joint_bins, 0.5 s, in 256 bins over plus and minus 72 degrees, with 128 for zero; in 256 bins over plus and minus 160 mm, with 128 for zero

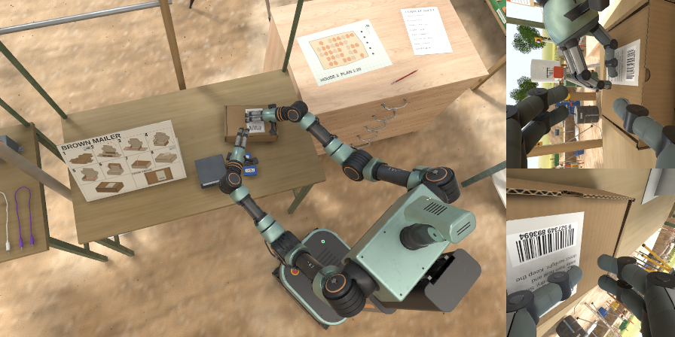R joints 41 -6 59 24 -57 -60, 768 -86 101, 64 43 -64, 27 65 71, 15, tips 0 -17 146, 12 15 146, -12 15 146. L joints 34 -4 67 61 -62 -63, 708 10 166, 50 -82 -28, -22 20 -96, 44, tips 0 31 146, 12 -30 147, -12 -30 147. Torso joints 762. Base. Camera 294 483 1601, 19 -26 -95, -70 -71 6

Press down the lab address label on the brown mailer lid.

128 128 128 128 128 128 29 128 129 128 128 128 128 128 128 128 128 128 128 128 128 128 90 128 128 128 128 128 128 128 128 128 128 128 128 128
